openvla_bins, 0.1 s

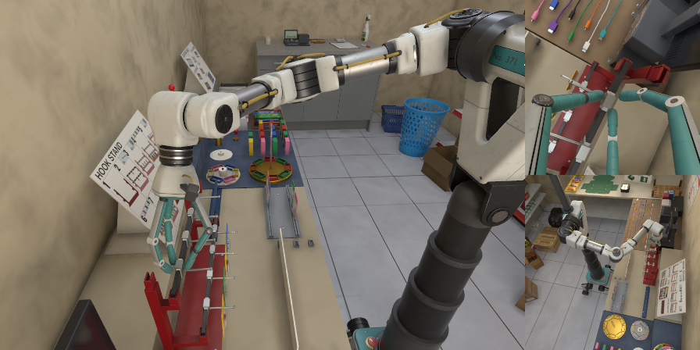R -170 175 603, -7 97 23, -100 -5 -7, 24, tips 0 -20 199, 15 9 199, -15 9 199. Base. Camera 760, 0 -83 -55

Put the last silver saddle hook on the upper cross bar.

133 119 131 128 128 128 51 128 128 128 127 127 128 130 127 128 128 128 128
